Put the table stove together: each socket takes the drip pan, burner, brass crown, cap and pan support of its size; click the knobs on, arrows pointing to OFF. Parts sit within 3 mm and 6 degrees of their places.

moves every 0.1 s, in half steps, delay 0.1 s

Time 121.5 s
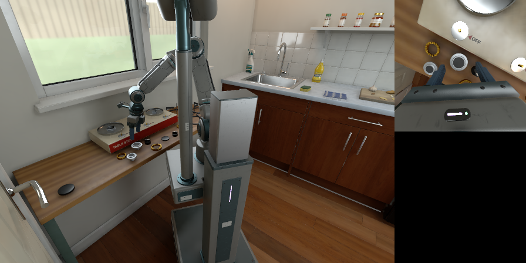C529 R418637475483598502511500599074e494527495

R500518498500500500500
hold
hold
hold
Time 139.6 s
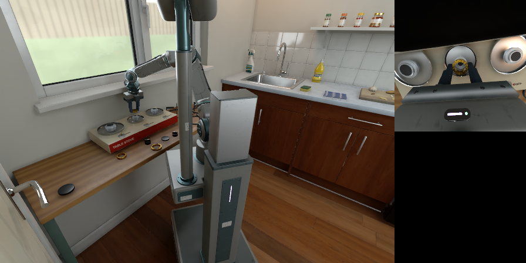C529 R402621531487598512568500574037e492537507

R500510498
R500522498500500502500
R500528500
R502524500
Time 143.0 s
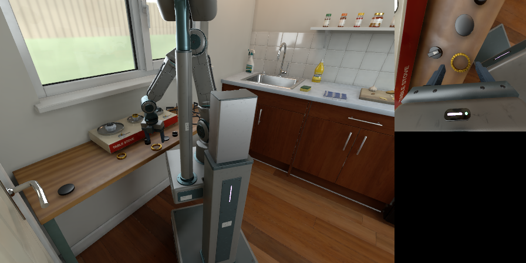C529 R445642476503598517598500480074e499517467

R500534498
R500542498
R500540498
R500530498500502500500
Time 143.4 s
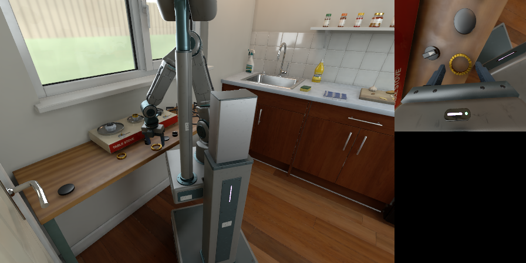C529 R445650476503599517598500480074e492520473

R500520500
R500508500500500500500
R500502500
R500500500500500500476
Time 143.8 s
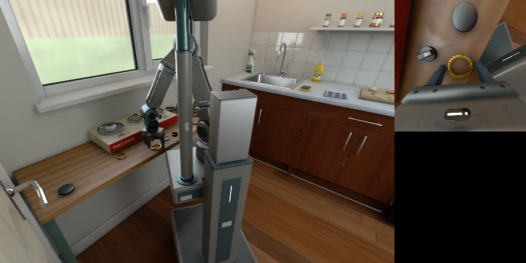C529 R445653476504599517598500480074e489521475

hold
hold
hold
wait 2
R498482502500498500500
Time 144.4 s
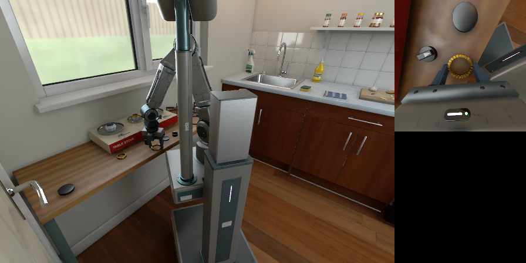C529 R445653475504599517598500480059e489521475

R490460504500494500500
R465438513500486500500
R441426522500474500500e528492497
R419426529500464500500
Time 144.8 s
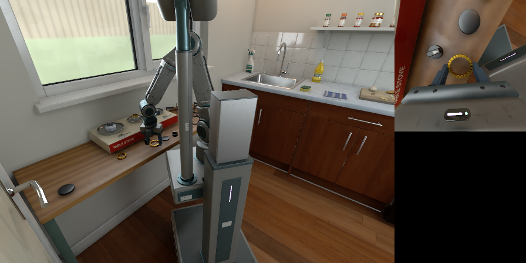C529 R440643477502599517599500488059e496519472

R407434532502460500500
R397446534502456500500
R392456536500454500500
R390464538500452502500
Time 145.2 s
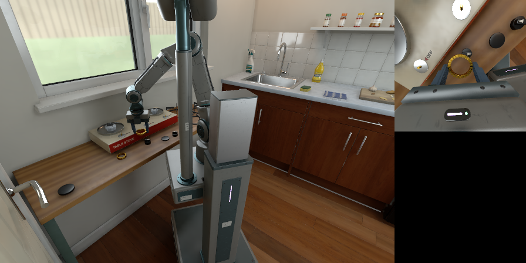C529 R419630484497598517598499519059e490523482

R388472538500450502500e447546566
R388476538502450502500e441554566
R388478538502452500500e438560556
R397482534500456500500e438560544
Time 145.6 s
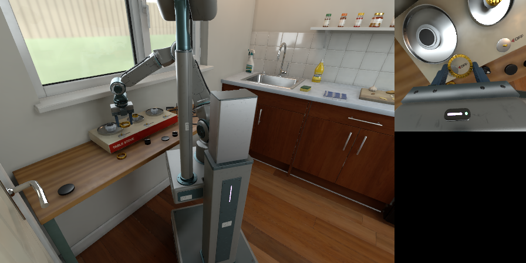C529 R394623492491599515584499554059e478534495

R407486530500460502500e443556534
R433492523502470502500
R459494512502482502500
R482496505500492502500
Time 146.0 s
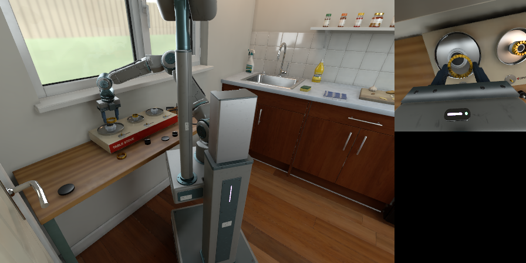C529 R376621498488599512567499574059e468544500

hold
R502500500500500500500
hold
hold
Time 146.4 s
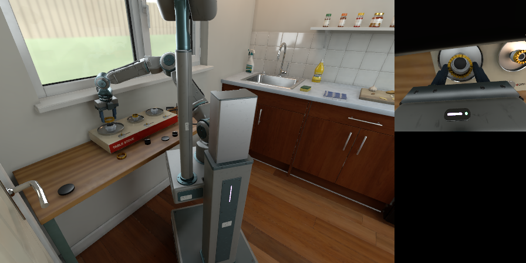C529 R375621498487598511566500576059e468544500

hold
R500512500
R500524500
R500526500498500500500
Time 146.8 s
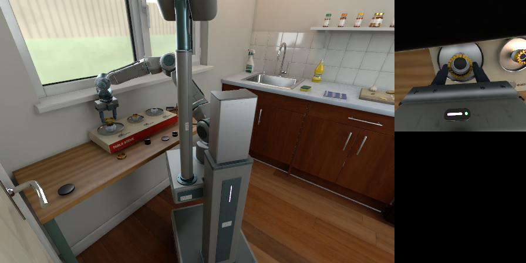C529 R375623498487599511566500575059e467545501

R500522498
R502520498
R500516500
R500512500
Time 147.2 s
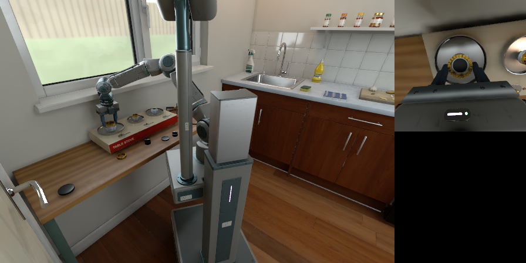C529 R375628498487599511566500575059e466546501

R500508500500500500513
hold
hold
hold
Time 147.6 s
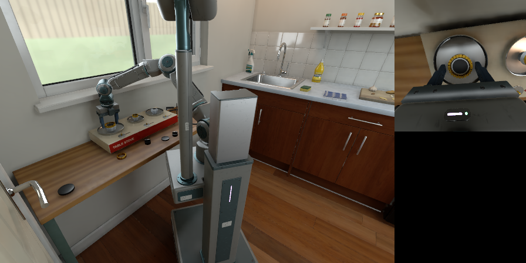C529 R375629498487599511566500575072e466546502

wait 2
R502484498
R506468492
R517462473500496500500e518478491
R530468453500494500491e527470487
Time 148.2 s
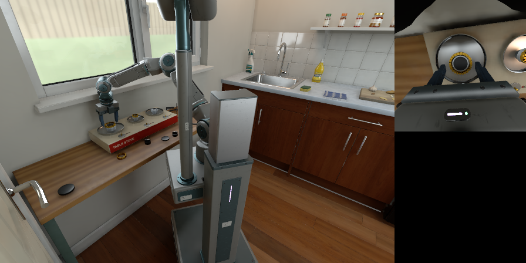C529 R377624496487599510565500576072e468544500

R545488430500492500500e531464477
R556510410500490500500e531462471
R560522402500490500500e527464467
R562526402500490500500e521466465
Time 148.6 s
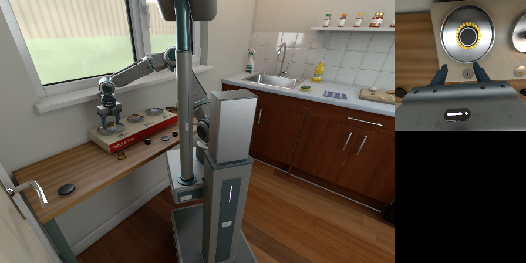C529 R388624478486599510560500580063e475536494

R560532404500490500500e515472467
R556540410500490500500e505480468
R545556428500492500500e489494476
R534566447
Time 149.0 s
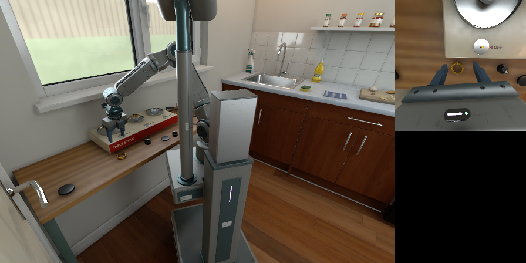C529 R399632461485598510554500584063e476531488

R521554467498498498500
R511534482498498500500
R504516492500498500500
R502504498
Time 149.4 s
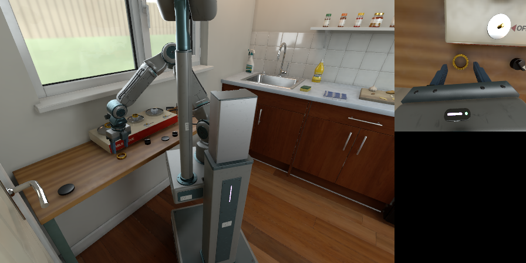C529 R403642455485598509553500585063e472533485

hold
hold
R498516502
R498534502
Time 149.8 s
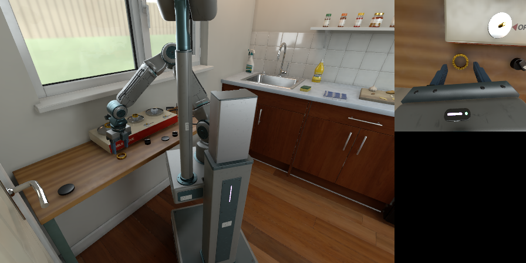C529 R403643455485598509553500585063e471533486

R498542502
R500538502
R500530500
R500520500
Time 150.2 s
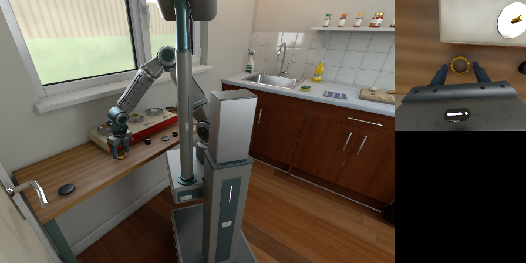C529 R403652455486599509553500585063e466536486

hold
hold
hold
R500500500500500500476
hold
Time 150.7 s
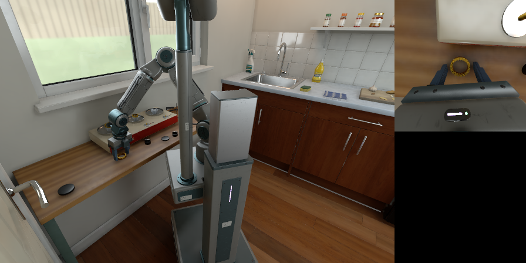C529 R403653455485598509553500585063e465537486

hold
hold
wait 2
R502482502e512496508
R502458506
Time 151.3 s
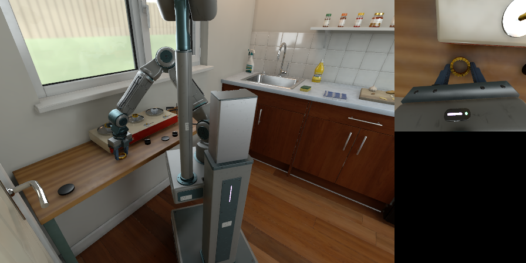C529 R403652455485599509553500585048e466536486

R503426516
R507402530
R514404555500502500500
R519422581e579472519
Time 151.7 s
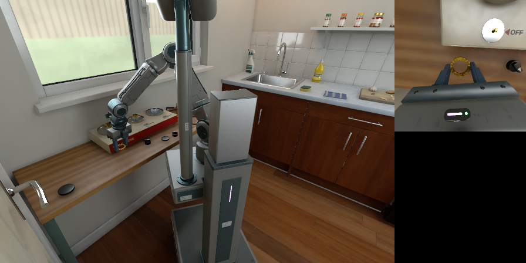C529 R404636460485598509553500585048e480529487

R522450603500502500500e571486529
R525474615e561494532
R527486619500502500500e553500534
R529490621e549504536
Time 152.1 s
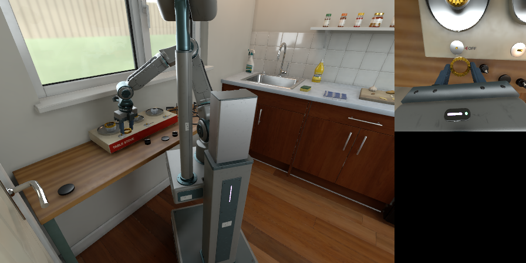C529 R409626482485599509554500584048e494527494

R529492621502502500500e545510536
R529492621502504500500e541514536
R529492619e539516538
R527492621e534520539
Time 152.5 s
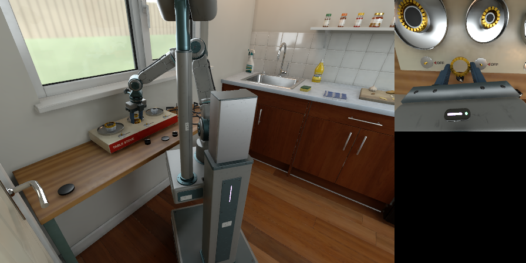C529 R415624508486599509556500583048e504530502

R527492621502502500500e530522539
R529492619502504500500e528526539
R529492619
R529492617500502500500
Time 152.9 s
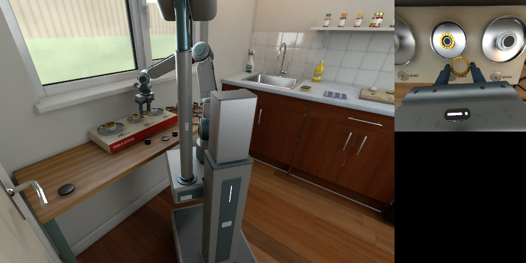C529 R421622534486598510557500582048e510536511

R528494611500502500500
R524494597502502500500
R517494571e507524526
R510496544502502500500
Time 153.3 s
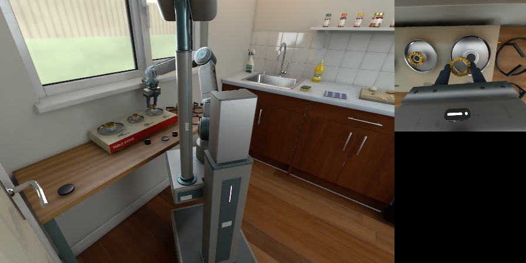C529 R426621557486598510558500582048e513542518

R505498520500502500500
hold
hold
hold
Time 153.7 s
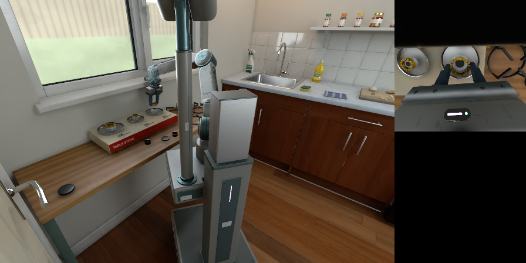C529 R427621561486598510558500581048e513543519

hold
R498512500
R498524498
R500528498
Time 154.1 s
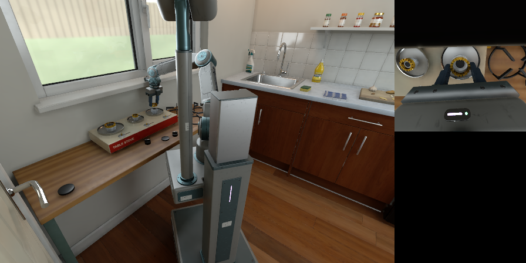C529 R427623561486598510558500581048e512543520

R502524500
R500520500
R500516500
R500510500
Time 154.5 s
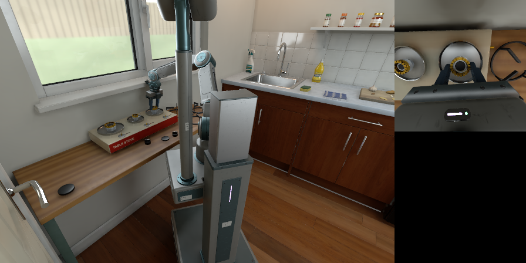C529 R427628561486598510558500581048e512545521

R500508500500500500513
hold
hold
hold
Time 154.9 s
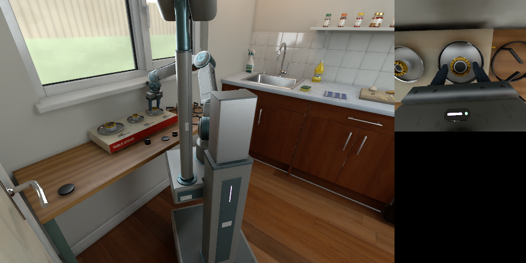C529 R427629561486598510558500581061e512545521

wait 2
R504480502
R512460508500502502500
R535458527500506502500e530490493
R562468550500512500491e542496498
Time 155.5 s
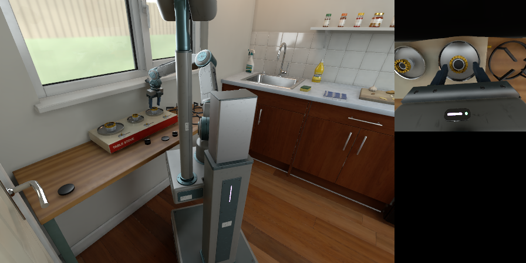C529 R430623563485598510560500580061e515543520

R583488571500516502500
R593506582502518502500
R592518592502520502500
R588524596502520500500e537530521
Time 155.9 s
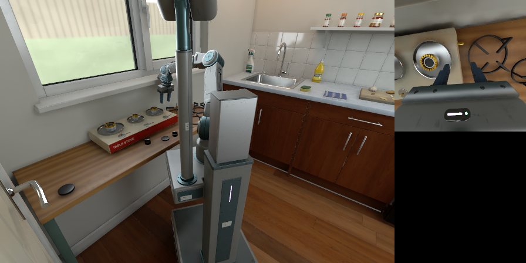C529 R449623580486598513570501571052e525545521

R584526599502520500500
R580528603502520502500
R570528609504520502500
R564528613504520500500
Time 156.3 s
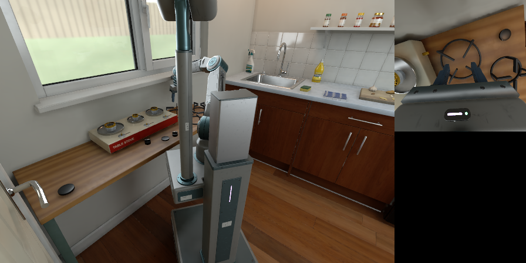C529 R466628603486598517580501560052e529554528

R556530614504518500500e486572547
R548536612504518500500e476584551
R542548606502518500500
R532554593502514500500
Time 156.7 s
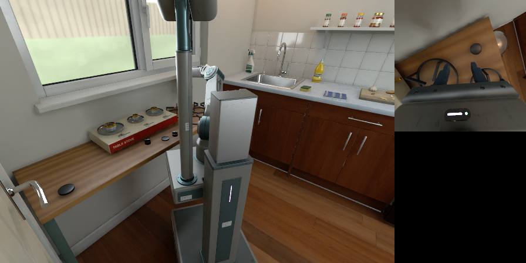C529 R476634625488597519587501550052e527567536

R523544567504510500500
R514528541
R505510518502502500500
hold
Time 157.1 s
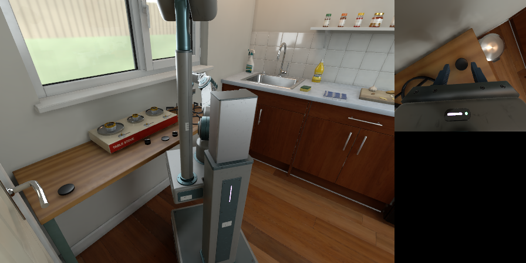C529 R481643638489597521590501545052e517584543

hold
hold
R502514500
R504528498
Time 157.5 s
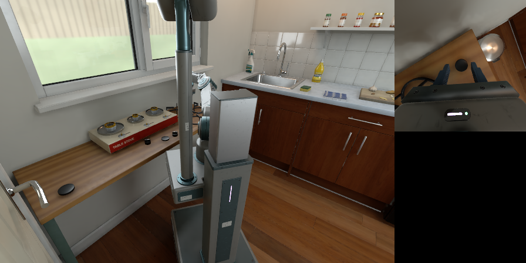C529 R481644638489597522590500545052e517584543

R504536496
R502532498
R500526498
R500516500
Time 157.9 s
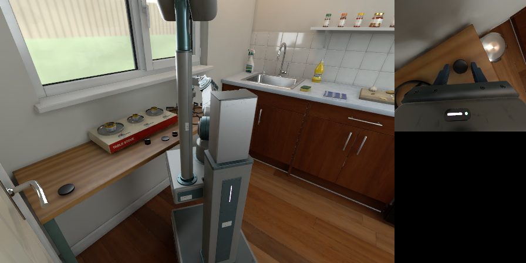C529 R481651637489597521590500544052e519586543

R500508500
R500502500
hold
R500498500500502500476
